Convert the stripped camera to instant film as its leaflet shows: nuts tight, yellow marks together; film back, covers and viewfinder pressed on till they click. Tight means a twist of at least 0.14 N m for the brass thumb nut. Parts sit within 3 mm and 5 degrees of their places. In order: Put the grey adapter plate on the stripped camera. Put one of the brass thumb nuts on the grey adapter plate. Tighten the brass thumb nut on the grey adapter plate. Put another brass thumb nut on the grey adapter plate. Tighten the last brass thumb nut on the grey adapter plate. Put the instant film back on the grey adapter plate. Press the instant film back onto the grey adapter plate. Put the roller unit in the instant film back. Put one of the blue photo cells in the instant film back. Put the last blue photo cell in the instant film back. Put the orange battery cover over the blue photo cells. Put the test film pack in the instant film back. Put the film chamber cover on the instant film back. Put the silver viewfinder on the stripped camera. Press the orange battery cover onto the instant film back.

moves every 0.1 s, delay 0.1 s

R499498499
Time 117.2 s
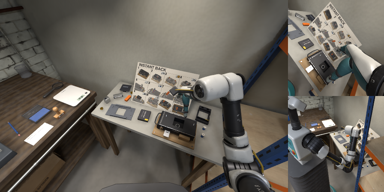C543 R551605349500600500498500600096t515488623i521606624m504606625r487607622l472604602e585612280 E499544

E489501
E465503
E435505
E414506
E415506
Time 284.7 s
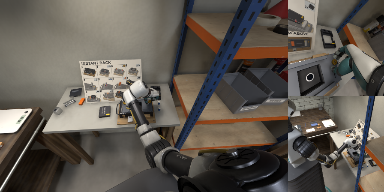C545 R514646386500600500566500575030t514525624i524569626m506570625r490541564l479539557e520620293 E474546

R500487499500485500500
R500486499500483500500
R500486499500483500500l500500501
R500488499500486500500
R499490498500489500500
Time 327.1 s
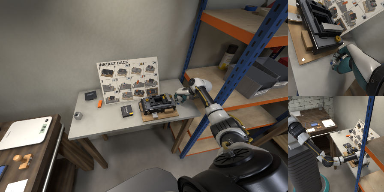C545 R569661398500600500423500564011t515533624i524558626m506559625r490540566l478539559e583602306 E474546

Rt500502499i500498499m500499499
R499498498t501507498i499497499m500499499r500501499
Rt501513496i499496498m500498498r500500497l501500497
Rt502513496i499495498m500496498
Ri499493498m499494498r500500497
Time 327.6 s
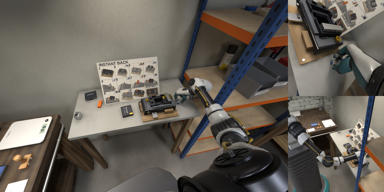C545 R569661398500600500423500564008t515534624i524557626m507558625r490540564l479539558e583602306 E474546

Rr500500497l501501498
Rt501510497i498493497r500500497l501501498
Rr500500497l500500498
Rm500496498r500500497l500500498
R499492499
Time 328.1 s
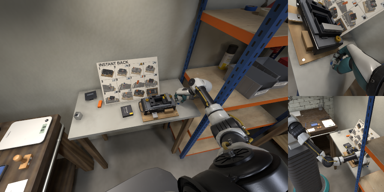C545 R569661398500600500423500564007t515535624i524556625m506556625r491540560l479540554e583602306 E474546

R499480499r500501497l500501498
R496467498
R491458497
R484455496500501500500r499501499l500501499
R478458495500502501500
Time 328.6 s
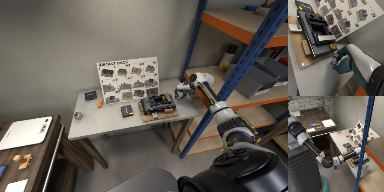C545 R566647398500600500423500564007t515535624i524556625m506557625r491541557l479541552e588599305 E474546

R475466495
R476476495500501501500r500502499
R479484496500501501500
R480487497500501501500
R476487496500501502500
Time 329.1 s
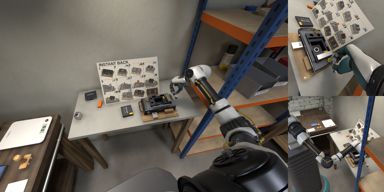C545 R555634396499600500425499566007t515535624i524556625m506557625r490543556l478542551e590597304 E474546

R467486494500502502500
R458486492500502502500
R451490491500502502500
R448496491500502502500
R448502492501501502500
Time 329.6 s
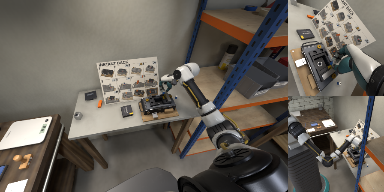C545 R535629393495600500427496569007t515535624i524556625m506557625r490543556l478542551e580605305 E474546

R455508493
R467513494500500501500
R481514496500501501500
R491512497
R498509498
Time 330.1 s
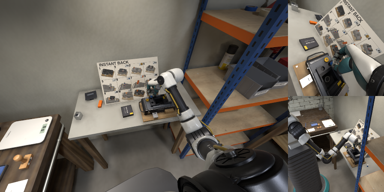C545 R518635391493600501428494570007t515535624i524556625m506557625r490543556l478542551e562615304 E474546

R500505499
hold
hold
hold
R499499499500500498500
R498500499500500496500
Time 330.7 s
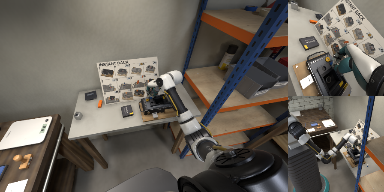C545 R517637391493600501429494570007t515535624i524556625m506557625r490543556l478542551e560616303 E474546

R498501499
R499501499
R500502499
R500503498
R500502498
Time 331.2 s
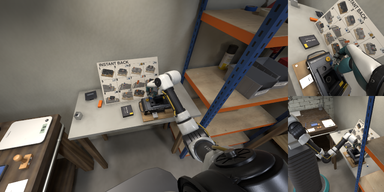C545 R517638391496600501428497570007t515535624i524556625m506557625r490543556l478542551e558616303 E474546

R500501499
hold
hold
hold
R499500498
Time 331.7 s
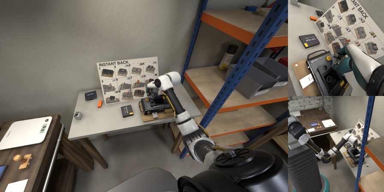C545 R517640391496600501428497570007t515535624i524556625m506557625r490543556l478542551e558617303 E474546

R499502498
R499504499
R499504499
hold
R500500499
